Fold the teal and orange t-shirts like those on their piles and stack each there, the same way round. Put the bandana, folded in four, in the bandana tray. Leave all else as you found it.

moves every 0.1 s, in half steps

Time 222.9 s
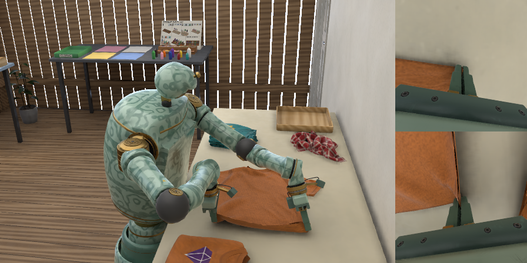C523 R512723565512598513485515402003e483657490 L594723549525589462486465407002e547686634

hold
hold
hold
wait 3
R499506496 L499500498
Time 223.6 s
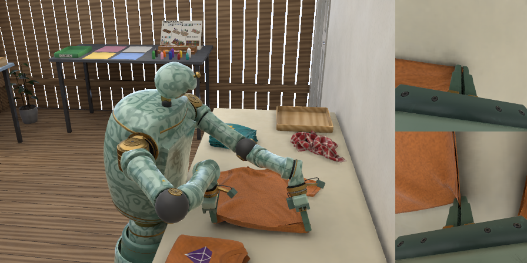C523 R512723564512598513485515402003e482657490 L594723549526589462486465407002e547686634

R497512493 L498502494
R496514491 L499502492
R496514491500500500511 L499500492498500501511
R498508494
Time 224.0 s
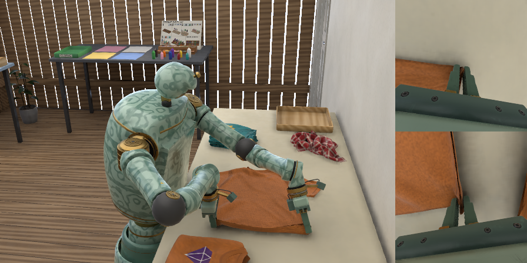C523 R512727562512598513485515402014e480658489 L594724548525589462486464408013e546685632

R499502496500500500512 L499498496499500498516
R500498494 L497496493
R498498490 L496496491500500500500
R498498490 L498496490
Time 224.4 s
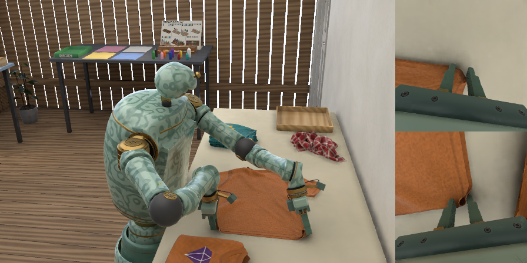C523 R512727561512598513485515402024e478658488 L593723546526589462486464408024e546684631

R496500491 L498496490
R497500486 L497496486
R494498481 L494498481
R494498474 L494498474
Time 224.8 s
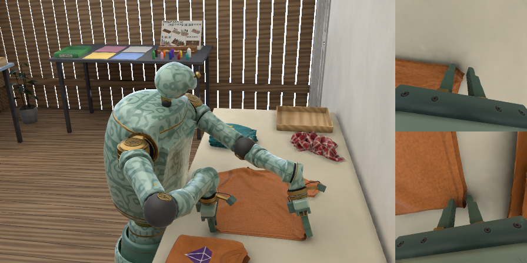C523 R511726557512598513485515402024e475658486 L593723542525589462486465408024e545682628

R495496472 L494496474
R497482477e475482491 L500486483
R499466487500500500503e485474495 L504472494
R501452493 L504460500
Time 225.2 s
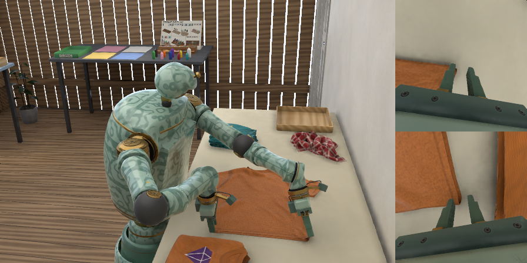C523 R511721553512598513485515402027e469655484 L593719539526589462486464408024e543677623

R504444494498496501500 L504454505500496500503
R510450494494484502500 L503460514500484504500
R519460494493474505500 L507466527502474510500
R532466494491468506500 L511470549503468512500
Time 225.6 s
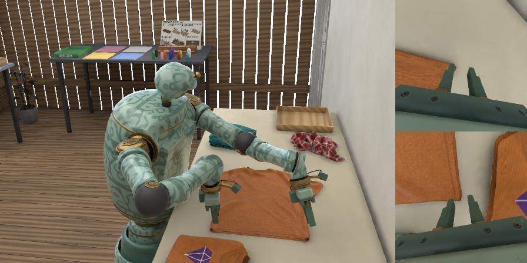C523 R514712551509599511498511401027e470648485 L594711543526590466500465406027e545675624

R542468492491468504500 L516472567502468510500
R551470493491468504500 L517476581502468510500
R555472491491468504503 L520478589503468512503
R558478490491468504500 L524480592503468512500
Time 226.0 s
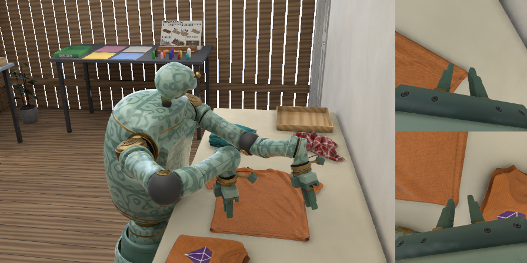C523 R526705549503600506523505403030e478642489 L598705561526593473525466409030e550680634

R560482489491468504500 L524484594503468512500
R559488491491468504500 L525490589503468512500
R557490492493468503500 L524494583503468512500
R555494493494466500500 L523498575502468510500
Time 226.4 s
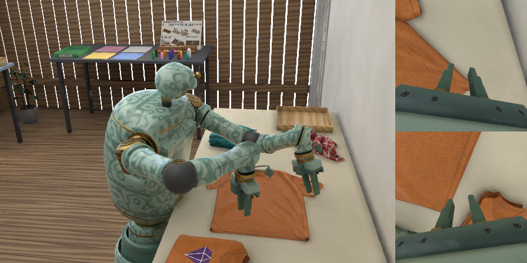C523 R539703547500600500546500411030e488638495 L604703579525595479549470418030e554683644

R554498496497466497500 L523500568501468508500
R556500499498466494500 L525502568501470508500
R558500500498468494500 L524502566501470508500
R559502502498468494500 L524504566501470508500
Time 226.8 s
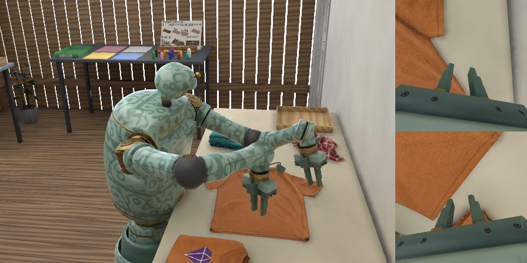C523 R551703547502600499566497425030e495637500 L609704594523596485568473432030e556684652

R560504504499466496500 L523504564501470508500
R562504505497466497500 L523506564501470508500
R566506508496466495500 L523506564500470506500
R565508513498466494500 L524508561502470506500
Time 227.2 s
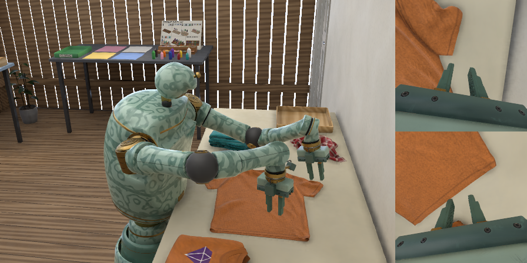C523 R564705548504600498582495442030e503637508 L614705606521597489582477447030e558685660

R565510513498466494500 L524510561503470507500
R570512513498466494500 L526514561501468508500
R571516515499468496503 L526516561500468506500
R571518517499468496500 L527518558500470506500
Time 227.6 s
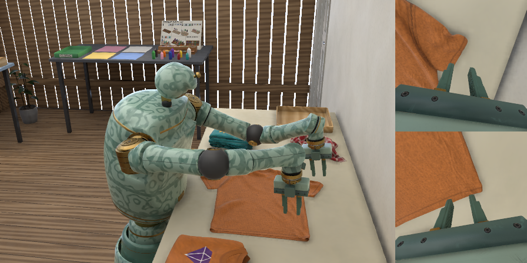C523 R580708552507600498594493467033e512640518 L620709621517598495594483470030e559684665

R569522516498468494500 L527520556500472506500
R556518512498474494500 L522516543500478504500
R540514510499482496500 L514512529501484502500
R519506505 L506504515501492502500
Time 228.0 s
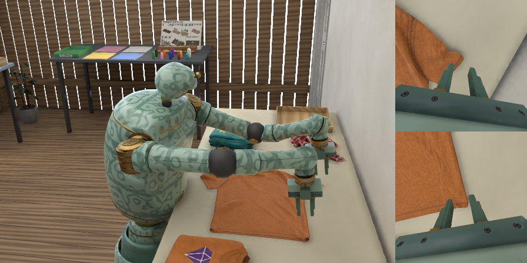C523 R591712554509600499598490484033e518645530 L624713629514599497598486484030e560683669

R505502502499498498500
hold
hold
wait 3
L499500498
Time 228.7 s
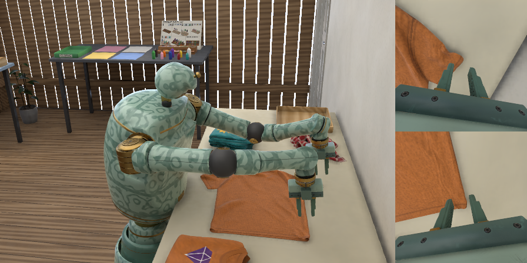C523 R592712554510599498598490485033e519646531 L624712629513599497598486485030e560683669

hold
L497498499
hold
hold
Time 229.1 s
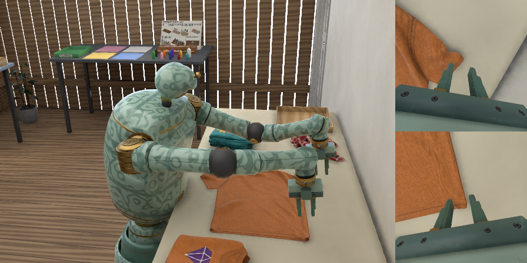C523 R592712554510599498598490485033e519646531 L624713629513599497598486485030e560683668

R498506490501500502500 L500506500501500502503
R496516480500500506500 L497514499503500507500
R493528473502498510500 L497522497503500512500
R493532473502498510500 L499526496503498514500
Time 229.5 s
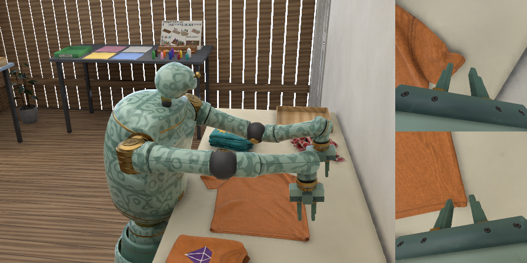C523 R591716550506600499599494485033e519648531 L624716628508600498598492485033e560681666

R496532480502500510500 L499526498503498514500
R498530490501500508500 L497526499502500510500
R499528496 L498526501
R499528498 L498526501
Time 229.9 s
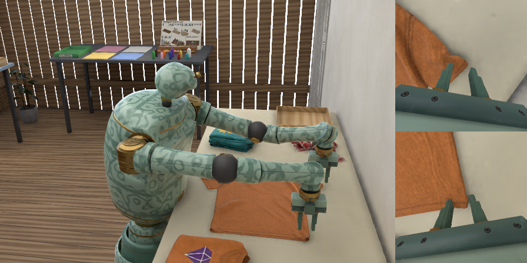C523 R591723547500600500599500485033e520654535 L624722628501600500599499485033e560679662

R499520498 L498520501500500500500
R500512500 L500512500
R498504501
L498500501
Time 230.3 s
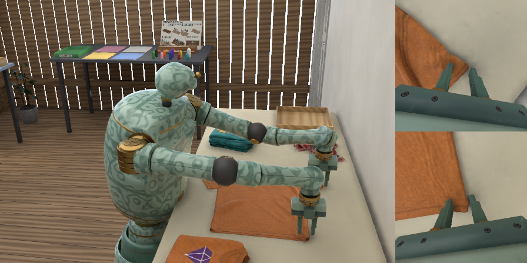C523 R591726547500600500599500485033e520656535 L624725628500600500599500485033e560680662

hold
R500498500
L500498500
hold
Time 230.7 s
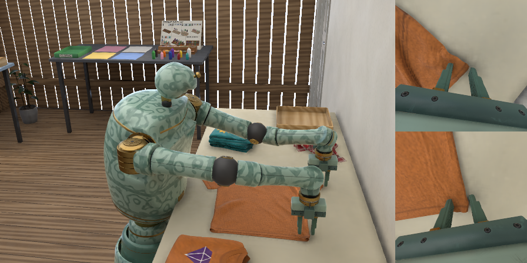C523 R591726547500600500599500485033e520656535 L624725628500600500599500485033e560680662

hold
R498500501
R498502501 L498502501
R498504501501502502500 L497504499
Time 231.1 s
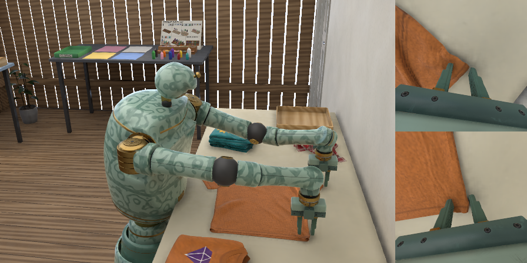C523 R590727547500600500599500485033e520656535 L624726628501600500599500485033e560680662

R498506501 L498506501
R499506503500500500500 L498506501
R500504500 L498506501501500502500
R498504501500500500497 L500504500
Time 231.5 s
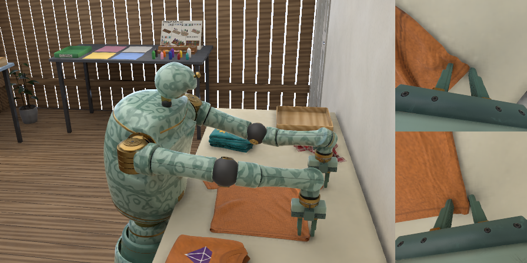C523 R591728547500600500599500485033e521657536 L624727628500600500599500485033e560680661

R498504501500500500509 L500504500
L498506501
R500502500
R500504500
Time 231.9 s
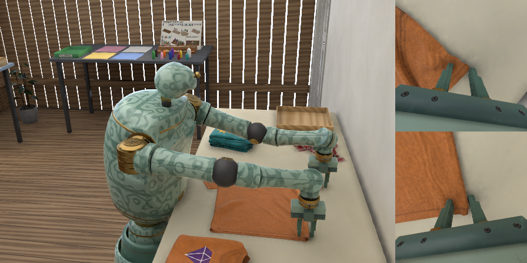C523 R590729547500600500599500485032e521658536 L624727628500600500599500485033e560680661

R500506500
R500506500
L500504500
hold
hold
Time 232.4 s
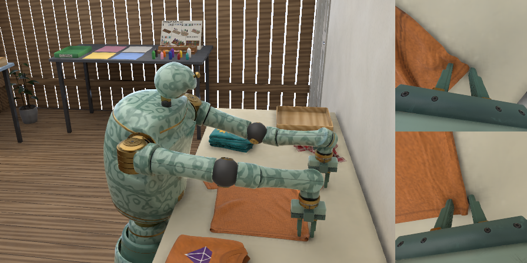C523 R590729547499600500599501485032e521658537 L624727628500600500599500485033e560680661

R500504500500500500496 L498506501499500498496
R498504501
R496504501499500498496 L496504501500500500496
R496506501 L494506500
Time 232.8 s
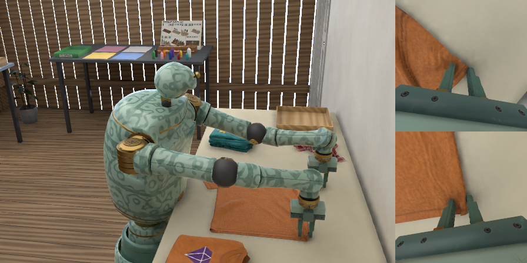C523 R590729547500600500599500485024e521658536 L623727628500600500599500485025e560681662

R496506501500500500496 L494506500500500500496
R494504500 L494506502
R496504500500500500496 L496506501500500500495
R496506500 L494506500
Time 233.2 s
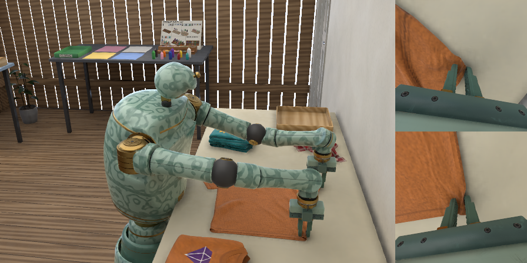C523 R589729548500600500599500485016e520657534 L623727628500600500599500485016e559682662

R496506500500500500497 L494506500500500500497
R494506500 L494506502
R496506500500500500493 L494506502500500500493
R496504500500500500493 L494506502500500500493
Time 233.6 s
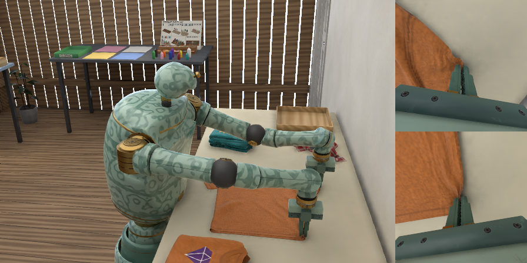C523 R588729548500600500599500485003e520657533 L622727628500600500599500485004e559683663

hold
hold
R497506499
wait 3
L498508501
hold
L498506501
R500506500
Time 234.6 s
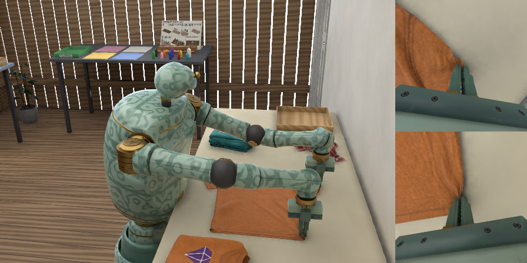C523 R588729548500600500599500485003e519656532 L622727628500600500599500485004e559683664

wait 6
R499504498
hold
L498508501
hold
R500506500 L498506501
hold
hold
hold
hold
hold
L498508501
hold
hold
L498506501
hold
hold
hold
L498508501
hold
hold
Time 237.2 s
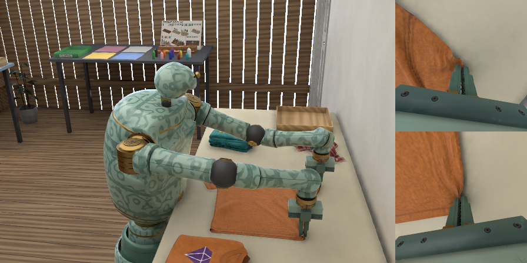C523 R588729548500600500599500485003e520657533 L621727628500600500599500485004e559684664

L498506501
hold
hold
hold
hold
L498508501
hold
hold
L498506501
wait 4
L498508501
hold
hold
L498506501
hold
hold
R497502499 L496500500
R496496500 L494490500
R493488499 L490476502498500501500
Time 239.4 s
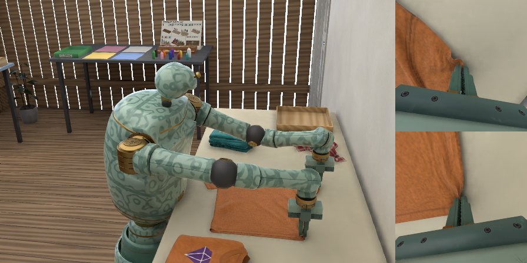C523 R588729548500600500599500485003e519656532 L621726628500600500599500485004e559684664

R489482500 L484464502
R488478503 L478458504
R487478501 L474452504e504494526
R486478501 L465448505e511480543
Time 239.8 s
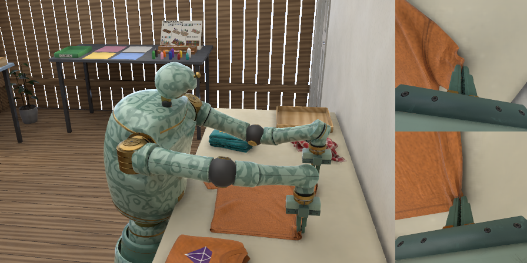C523 R586724548500600500599500485003e518653528 L617718629500600499599499485004e559684668

R484480502 L459444506e515466559
R482482503 L454448508e515456565
R482484503 L447458508e511452565
R480486504 L443464508e506450562
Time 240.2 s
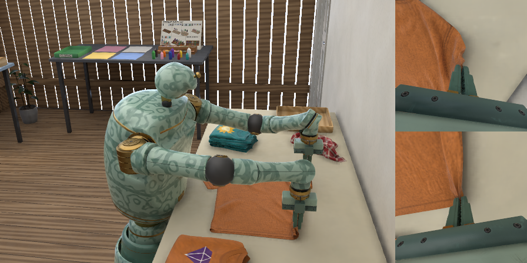C523 R582721548500600500599500485003e516649524 L607707630501600500599499485004e561676682

R477488503 L437468510e504450559
R475488503 L433472510
R474490504 L429476511
R474494504 L429482511
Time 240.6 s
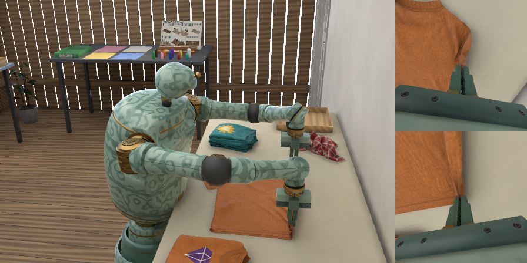C523 R577718549500600500599500485003e513646520 L593701632501600500599499485004e561668694

R475496501 L431490510
R475500503 L430502509
R475502503 L430512509
R475506503 L430520509
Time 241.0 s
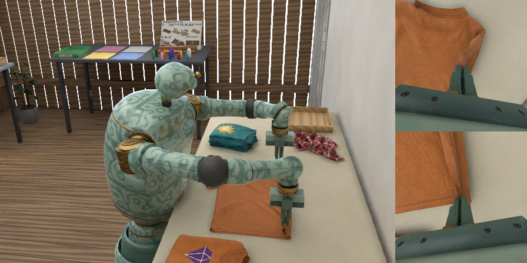C523 R572718550500600500599500485003e511645516 L579701634501600499599499485004e559667701

R477508503 L433528510e487518522
R477510503 L437532510e488524518
R482510503 L445532507
R484510502 L453534506
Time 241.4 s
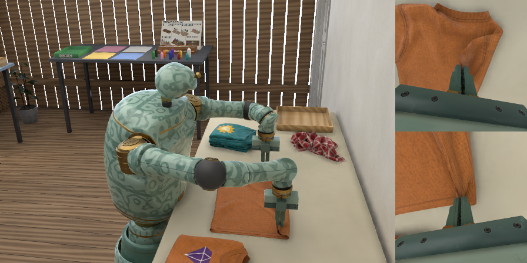C523 R568720550500600500599500485003e509646513 L566708636501600499599499485004e556671706

R486512501 L457538506
R486514501 L461540505501500502500
R490514502 L467540504
R492510501 L477534503
